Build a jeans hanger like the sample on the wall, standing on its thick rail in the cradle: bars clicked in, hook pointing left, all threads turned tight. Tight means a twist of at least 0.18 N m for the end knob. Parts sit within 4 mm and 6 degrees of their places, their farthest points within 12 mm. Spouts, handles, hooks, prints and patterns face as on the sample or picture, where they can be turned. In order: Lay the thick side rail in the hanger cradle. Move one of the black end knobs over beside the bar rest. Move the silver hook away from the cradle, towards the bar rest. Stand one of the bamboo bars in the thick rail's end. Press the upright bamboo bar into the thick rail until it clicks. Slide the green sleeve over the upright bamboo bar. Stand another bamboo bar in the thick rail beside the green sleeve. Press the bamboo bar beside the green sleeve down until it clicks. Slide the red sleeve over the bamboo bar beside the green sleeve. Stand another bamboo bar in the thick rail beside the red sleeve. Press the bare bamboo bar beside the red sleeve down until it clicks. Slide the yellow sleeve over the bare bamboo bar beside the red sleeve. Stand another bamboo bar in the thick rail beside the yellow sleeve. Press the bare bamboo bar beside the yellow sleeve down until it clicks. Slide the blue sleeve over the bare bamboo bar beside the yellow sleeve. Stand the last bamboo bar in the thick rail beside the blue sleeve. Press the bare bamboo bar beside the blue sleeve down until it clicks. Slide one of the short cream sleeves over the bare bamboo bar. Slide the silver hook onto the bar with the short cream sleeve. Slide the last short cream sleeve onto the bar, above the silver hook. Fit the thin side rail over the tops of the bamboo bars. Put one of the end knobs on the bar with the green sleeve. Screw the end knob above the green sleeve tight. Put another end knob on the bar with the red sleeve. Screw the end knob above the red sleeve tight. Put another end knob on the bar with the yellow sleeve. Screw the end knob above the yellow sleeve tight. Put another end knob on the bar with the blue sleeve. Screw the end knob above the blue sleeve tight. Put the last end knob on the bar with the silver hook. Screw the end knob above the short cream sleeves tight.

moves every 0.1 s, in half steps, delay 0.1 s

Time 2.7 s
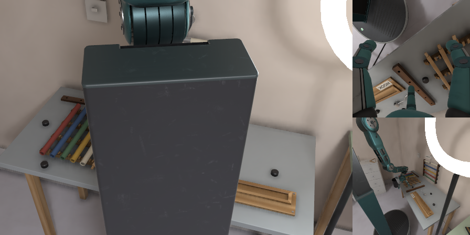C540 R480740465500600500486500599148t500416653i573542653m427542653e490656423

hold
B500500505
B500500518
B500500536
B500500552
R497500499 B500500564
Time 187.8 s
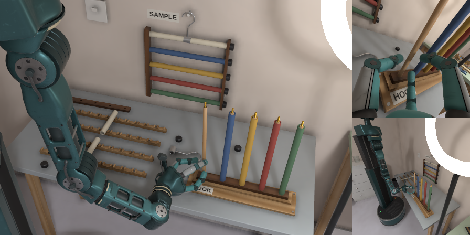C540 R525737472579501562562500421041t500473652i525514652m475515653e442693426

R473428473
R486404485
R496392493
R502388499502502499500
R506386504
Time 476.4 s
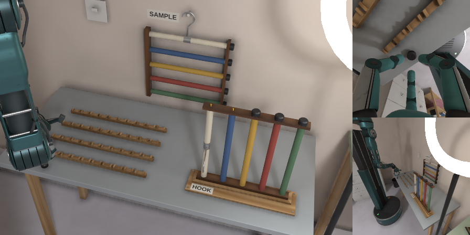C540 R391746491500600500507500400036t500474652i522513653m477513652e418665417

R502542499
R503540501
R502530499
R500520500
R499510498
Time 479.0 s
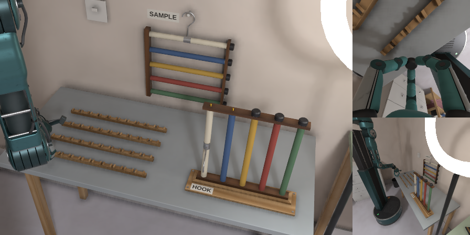C540 R394743491500600500504500400019t500482651i515509651m484509651e420665414

R577422502500528500500
R586428502500530500500
R588432501500532500500
R592434501499532498500
R594436500499534498500
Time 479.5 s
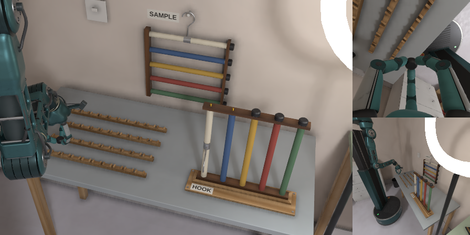C540 R412725492499600501482501402019t500482651i515509651m484509651e419664408

R596438499502534499500
R597438501502534499500
R597438501499532498500
R597438501499534498500
R597440498500534500500
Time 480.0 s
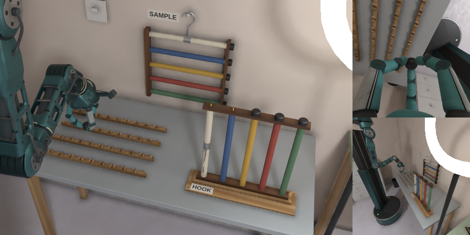C540 R436709491499600502454501411019t500482651i515509651m484509651e415665412

R597440498502532499500
R597442496502532499500
R597442496500532500500
R597440494500532500500
R597440494500530500500
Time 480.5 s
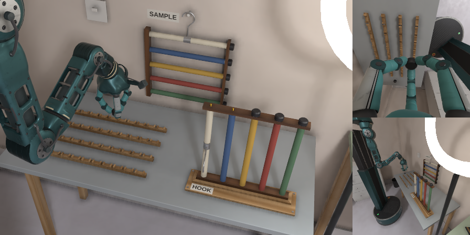C540 R464692491498600503428501430019t500482651i515509651m484509651e422665428

R597442492500530500500
R598444491500528500500
R599446488500528500500
R600446486500526500500
R599448484499524498500
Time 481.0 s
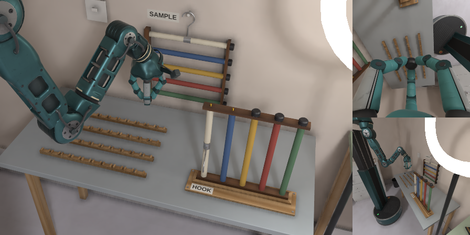C540 R486679489499600505414501449019t500482651i515509651m484509651e435661439

R601450483499524498500
R602454480500522500500
R603460477500520500500
R603470473497520499500
R606480469497518499500
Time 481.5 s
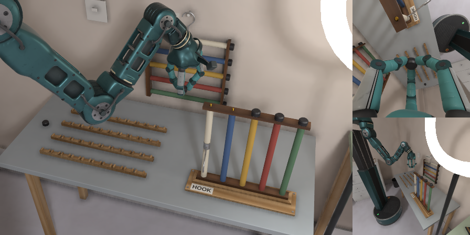C540 R515666484499600504405500469019t500482651i515509651m484509651e459649447

R606492467497514499500
R603504464497510499500
R590516466495508498500
R574522469495506498500
R550520479
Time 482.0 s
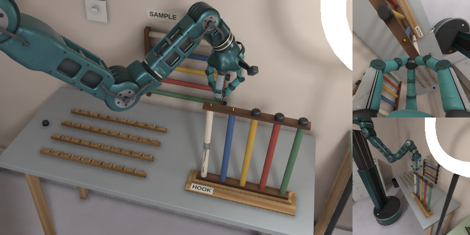C540 R539665476499600501402499479019t500482651i515509651m484509651e471641446

R529514487
R513508496
hold
hold
R498500501499500498500
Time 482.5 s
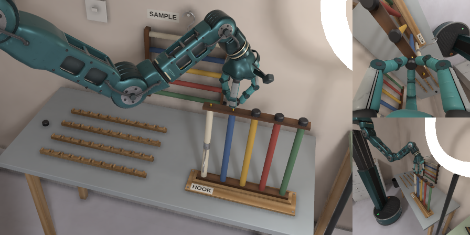C540 R547669473499600500402499480019t500482651i515509651m484509651e475638445

hold
hold
R500504500
R497510499
R497514499t500515493i483489490m517489490
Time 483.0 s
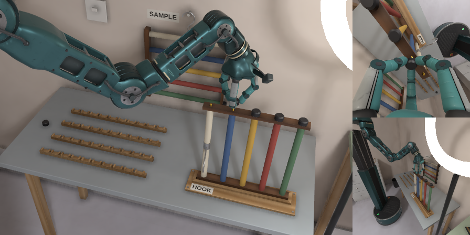C540 R546669473500600500402500480019t500482651i515509651m484509651e474639445

R497514499i483489490m517489490
R499514498i483489490m517488490
R499512498i483489490m518488490
R500512500i483489490m518488490
R500510500500508500500m518488490
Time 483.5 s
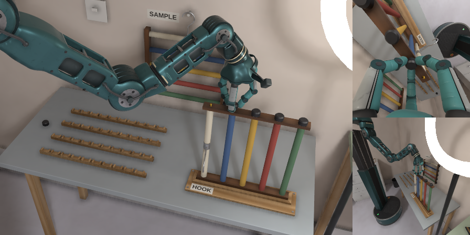C540 R546673472500600500402500480019t500483651i516509651m484509651e473640445

R500508500500544500500i483489490m518488489
R500502500500584500500i483489490m518488489
R500502500500606500500i483489490m517488489
R501502502498610501500i483489490m517489489
R501502502498612501500m517489490
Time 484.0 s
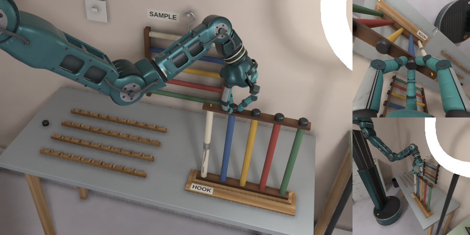C540 R546674472500600501407499538019t500483652i516509651m485509651e475635451

R499502503497612499500i483489490m517489490
R500502500499610498500i483489490m517489490
R500502500500604500500i483489490m517489490
R500500500498568501500i483489490m517489490
R500500500498528501500i483489490m517489490
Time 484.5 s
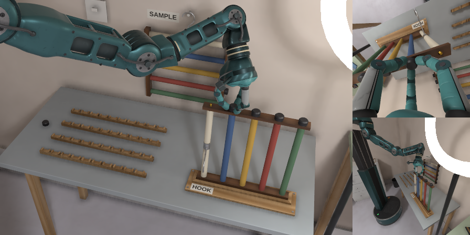C540 R546674472500600501469500595019t500483652i516509651m485509651e483621457

Ri483489490m517489490
Ri483489490m517489490
Rt500511494i487491493m513491493
Rt500504498i495497498m505497498
R500502500500498500500t500499500i501500500m499500500
Rt500499500
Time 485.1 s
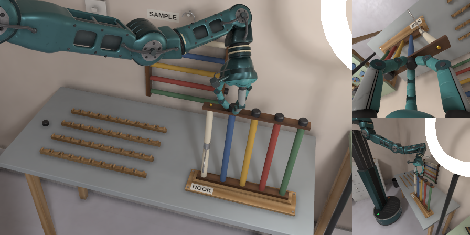C540 R546674472500600500481500598021t500482652i516509652m484509651e485616458

R500500500t500498500i501501500m499501500
R500492500t500498500i502501500m499501500
R500484500500502500500
R500478500
R500478500500494500500t500499500
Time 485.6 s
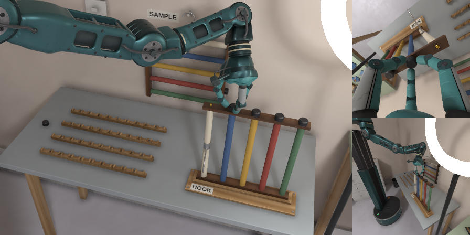C540 R546672472500600500481500598026t500479652i519511652m482510652e485617458

R500486500502456499500t500498500i501501500m498501500
R498496501502416499500m498501501
R497502499500394500500i501501501
R500500500500390500500
R499500498500388500500
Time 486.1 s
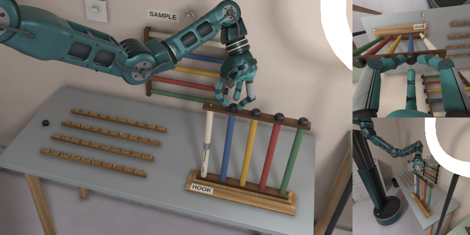C540 R546669473500600501423499564030t500477652i520512652m480512652e477631453

R499500498499388498500
R501504497499390498500
R501508497500396500500
R501506497500434500500
R500502500502474499500
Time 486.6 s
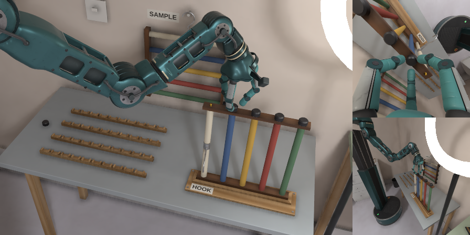C540 R546670472500600500401500483030t500477652i520512653m480512652e473639445

hold
R498502501500500500500
Rt500502501i497498500m502499500
R500508500t500504501i495497500m504497500
R500512500t500504500
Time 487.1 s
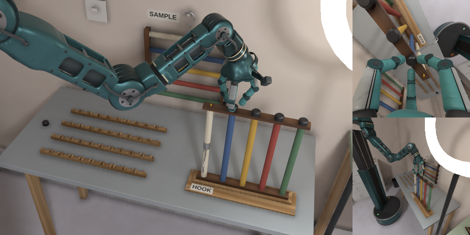C540 R546671473500600500402500481026t500479653i518510653m481511653e473640445

R500510500t500506500i495497500m505497500
Rt500505500i499500500m505497500
R500502500500502500500t500503499i495497498m504498498
R500504500500510500500t500507495i488493493m511494493
R500504500499544503500t500505497i491495496m507496496
